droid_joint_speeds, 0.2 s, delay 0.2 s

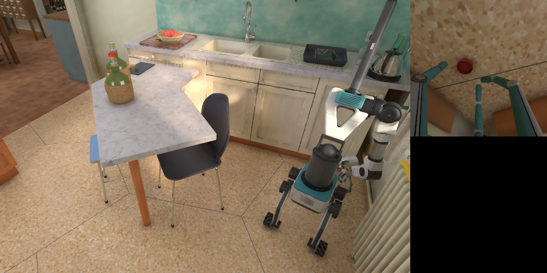R joints 19 10 -31 77 -11 -51 -6, 493 -171 63, 25 -6 -97, 70 70 14, 65, tips 0 -92 199, 11 6 200, -10 6 199. Torso joints 29. Base. Camera -1361 -69 1611, 65 47 -60, 58 -81 1

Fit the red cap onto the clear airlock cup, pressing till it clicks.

[0.15, 0.07, 0.04, -0.09, 0.43, -0.29, -0.25, 0.63, 0.000, 0.000, 0.000, 0.000, 0.000, 0.000, 0.000, 0.000, 0.000, 0.000, 0.000, 0.000, 0.00]
